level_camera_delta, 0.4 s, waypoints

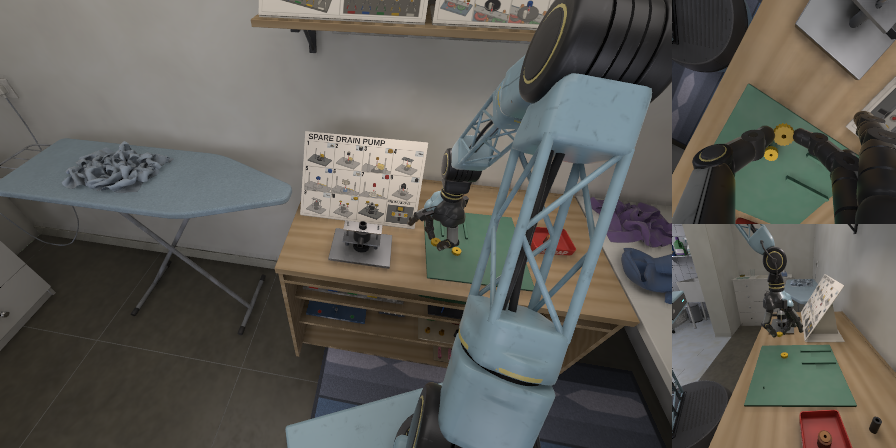R 313 749 672, 0 100 0, -38 0 92, 23, tips 0 -25 175, 30 99 175, 0 22 177, -30 94 177. Camera 1638, 0 71 70, 100 0 0

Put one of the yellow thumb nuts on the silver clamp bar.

R357432524500474499485t500513495i500500500m500479492r500500500
